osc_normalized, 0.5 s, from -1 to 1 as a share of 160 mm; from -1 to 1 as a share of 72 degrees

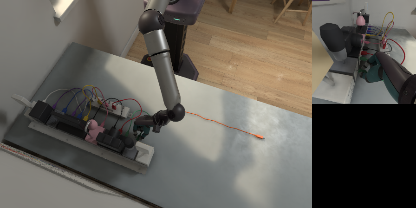R 738 123 834, 53 -8 -84, -14 -99 0, 0, tips 14 37 125, 16 58 126, 7 45 62, -10 43 56, -22 42 51. Base. Camera 969 316 1797, -39 -17 -90, -37 93 -1

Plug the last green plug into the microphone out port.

[0.070, 0.000, 0.004, 0.005, 0.005, 0.006, 1.00, 0.019, 0.069, -0.039, 0.017, -0.083, -0.054, 0.000, 0.000, 0.000, 0.000, 0.000, 0.000, 0.000, 0.000, 0.000, -0.002, -0.001, 0.000]
